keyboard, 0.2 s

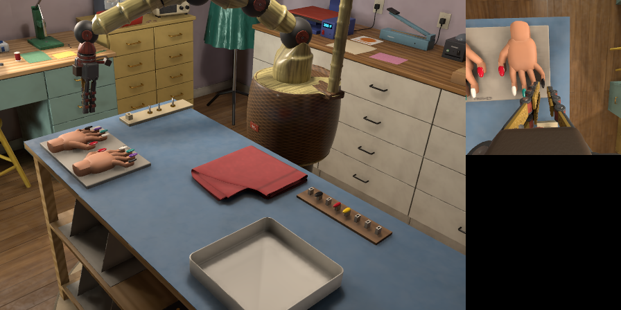R -517 742 1651, -10 99 -4, -66 -4 75, 16. Camera 1661, 2 49 87, 100 -3 0

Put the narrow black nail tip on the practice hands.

> d24 r29 w8 k2 j6 z40
